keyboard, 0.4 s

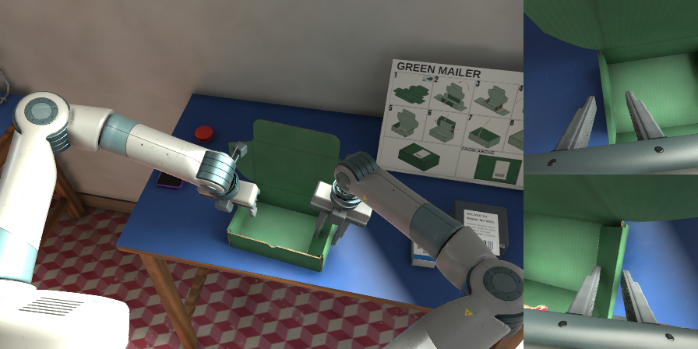R 94 1027 664, -19 98 7, 92 20 -34, 35. L -111 1003 736, 11 94 33, 94 0 -34, 50. Base. Camera 1080, -5 76 64, 100 6 0

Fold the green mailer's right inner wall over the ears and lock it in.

R> f20 s4 i16 e2 l17 x4 L> d34 r39 s4 k12 e3 l10
